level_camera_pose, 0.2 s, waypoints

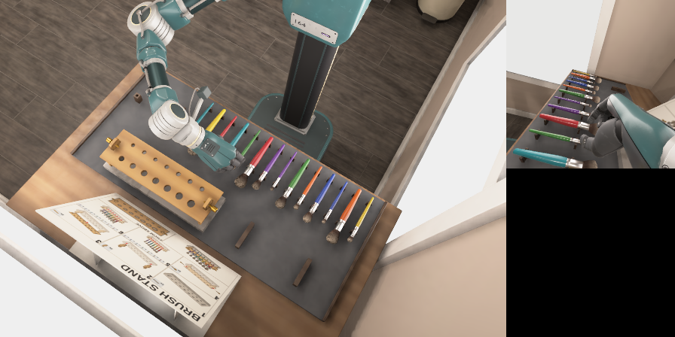R 6 981 438, 37 90 22, 73 -14 -66, 13, tips 15 27 124, 15 66 125, 6 44 75, -10 40 66, -21 39 59. Base. Camera 1083, 5 92 38, 100 -6 0
R501745360537590522573486434013t500500500i500500500m500500500r500500500l500500500 B500500500

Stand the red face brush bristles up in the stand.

R506747355529594517580486442014l500501499
